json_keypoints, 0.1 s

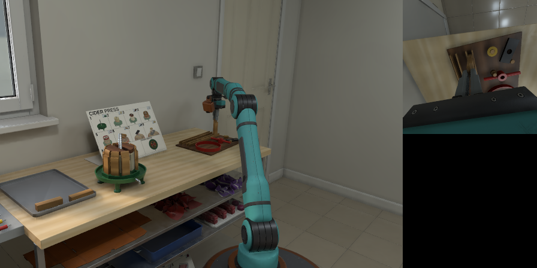R 824 -465 132, 0 0 -100, -98 -20 0, 6. Base. Camera -733 1117 671, 70 -66 -28, -68 -74 4
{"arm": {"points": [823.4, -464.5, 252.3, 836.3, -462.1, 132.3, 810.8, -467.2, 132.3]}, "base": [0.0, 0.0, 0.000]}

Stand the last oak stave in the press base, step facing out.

{"arm": {"points": [823.4, -464.9, 267.5, 836.4, -462.3, 147.5, 810.5, -467.5, 147.5]}, "base": [0.0, 0.1, 0.000]}
